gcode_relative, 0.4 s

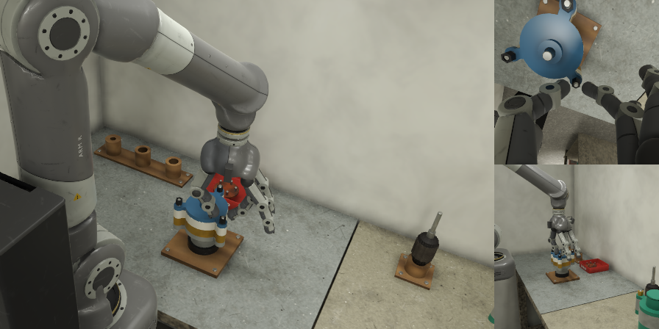R 371 -110 159, 0 0 -100, 37 -93 0, 16, tips 0 -22 175, 30 95 176, 0 18 177, -30 95 177. Camera -376 -415 853, 77 28 -58, 41 -90 11

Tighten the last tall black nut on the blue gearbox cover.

G91 G1 X0.0 Y18.2 Z43.9 A-0.2 B-0.3 C30.9 S20.2
M100 (thumb) 0.0 -1.1 0.8
M100 (index) 0.0 23.2 -14.1
M100 (middle) 0.0 2.7 1.1
M100 (ring) 0.0 24.2 -14.8
